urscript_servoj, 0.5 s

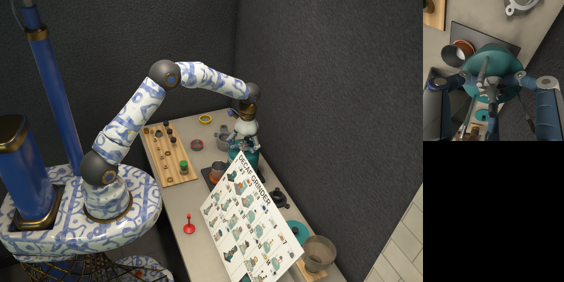R joints -41 45 -21 79 17 59 11, 547 259 960, 1 -1 -100, 99 12 1, 39, tips 0 -29 132, 24 13 133, -23 13 131. Torso joints 575. Base. Camera 330 -799 1957, 6 74 -67, 100 -6 2
servoj([-0.7237, 0.7894, -0.3721, 1.3784, 0.2938, 1.0263, 0.1848])
rq_move(184)
set_thumb([0.000, -0.029, 0.132])
set_index([0.024, 0.013, 0.133])
set_middle([-0.023, 0.013, 0.131])
set_torso([0.575])
set_base([0.000, 0.000, 0.0000])

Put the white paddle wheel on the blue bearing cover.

servoj([-0.7174, 0.8050, -0.3659, 1.3798, 0.2990, 1.0098, 0.1800])
rq_move(211)
set_thumb([0.000, -0.023, 0.131])
set_index([0.014, 0.009, 0.129])
set_middle([-0.013, 0.008, 0.126])
set_base([0.000, 0.000, -0.0001])
